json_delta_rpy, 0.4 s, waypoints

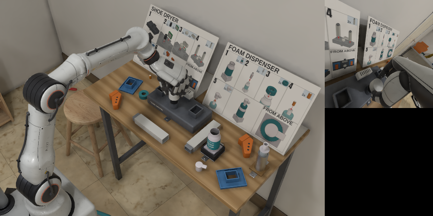R 690 -48 934, 0 0 -100, 50 -86 0, 22, tips 22 37 176, 22 97 178, 9 64 89, -14 61 80, -31 60 72. Base. Camera -96 -792 1966, 48 50 -72, 70 -72 -3

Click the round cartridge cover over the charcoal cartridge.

{"arm": {"position": {"x": -0.3, "y": 0.4, "z": -10.7}, "rotation": {"roll": -0.5, "pitch": 0.0, "yaw": -0.2}, "grip": 0.05, "thumb": {"thumb_x": 2.9, "thumb_y": 32.4, "thumb_z": -10.0}, "index": {"index_x": 4.1, "index_y": -33.7, "index_z": -10.8}, "middle": {"middle_x": 0.0, "middle_y": -0.5, "middle_z": 0.8}, "ring": {"ring_x": -0.2, "ring_y": 0.3, "ring_z": -0.2}, "little": {"little_x": 0.5, "little_y": 0.0, "little_z": -0.1}}, "base": {"forward": 0.2, "left": 0.8, "turn_left": 0.0}}
